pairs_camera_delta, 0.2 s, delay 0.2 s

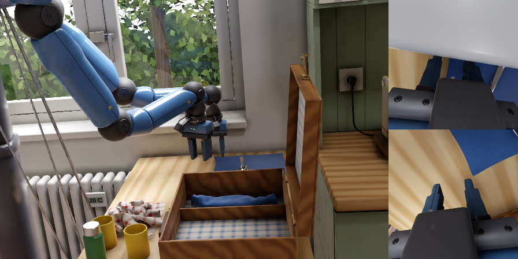R 19 89 1701, 10 93 35, 87 9 -48, 36. L 84 89 1883, 10 95 28, 99 -6 -13, 36. Base. Camera 659, -10 -95 -28

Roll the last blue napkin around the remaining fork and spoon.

R: position x=+35 y=+33 z=+10 rotation rx=-4.6 ry=-15.0 rz=-4.9 | L: position x=+1 y=+5 z=+2 | base forward=+0 left=+0 turn_left=+0.0
